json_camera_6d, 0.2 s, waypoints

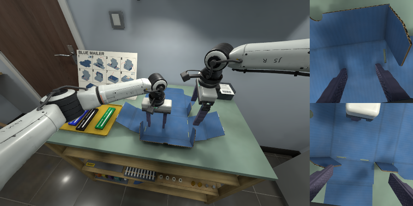R 186 33 517, 2 63 78, 14 -77 62, 126. L 9 116 597, 0 74 67, -99 -9 10, 64. Base. Head 10 42. Camera 1319, 0 -74 -67
{"right": {"position": [0.186, 0.033, 0.517], "rotation": [-0.990, -0.101, 0.103, 0.143, -0.769, 0.623], "gripper": 0.126}, "left": {"position": [0.009, 0.116, 0.597], "rotation": [-0.141, 0.666, -0.732, -0.990, -0.095, 0.104], "gripper": 0.064}, "base": [0.000, 0.000, 0.000], "head": [0.174, 0.734]}

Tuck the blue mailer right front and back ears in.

{"right": {"position": [0.193, 0.013, 0.572], "rotation": [-0.990, -0.097, 0.106, 0.142, -0.751, 0.644], "gripper": 0.126}, "left": {"position": [0.009, 0.129, 0.608], "rotation": [-0.141, 0.664, -0.735, -0.990, -0.093, 0.105], "gripper": 0.064}, "base": [0.000, 0.000, 0.000], "head": [0.174, 0.735]}
